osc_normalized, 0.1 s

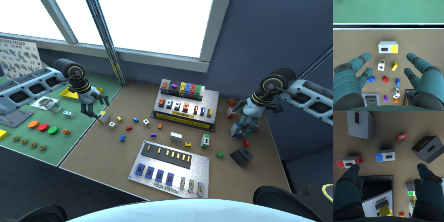R 387 -365 118, 0 1 -100, -93 37 1, 112, tips 19 -66 131, 19 66 131, -19 66 131, -19 -66 131. L 513 312 111, 0 0 -100, 94 -35 0, 72, tips 19 44 131, 19 -44 131, -19 -44 131, -19 43 131. Base. Camera 129 -6 551, 62 -5 -78, -7 -100 0

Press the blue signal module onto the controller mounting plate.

[0.002, -0.008, -0.013, -0.001, 0.003, 0.018, -1.00, 0.000, 0.000, 0.000, 0.000, 0.000, 0.000, 0.000, 0.000, 0.000, 0.000, 0.000, 0.000, 0.000, 0.000, 0.000, 0.000, 0.000, 0.000, -0.29, 0.000, 0.000, 0.000, 0.000, 0.000, 0.000, 0.000, 0.000, 0.000, 0.000, 0.000, 0.000, 0.000, 0.000, 0.000]
